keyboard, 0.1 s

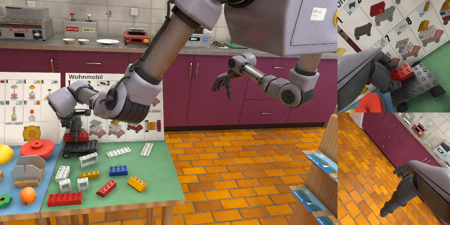R 315 449 1222, 0 100 0, -52 0 86, 96, tips 15 -12 123, 26 105 124, 5 106 125, -16 106 122, -40 102 103. L -335 538 854, 0 100 0, 18 0 -98, 25, tips 15 -22 124, 22 -62 126, 5 -62 125, -12 -42 56, -28 -39 51. Base. Camera 597, 3 43 90, 100 -7 0

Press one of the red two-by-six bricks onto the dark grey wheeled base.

L> x14
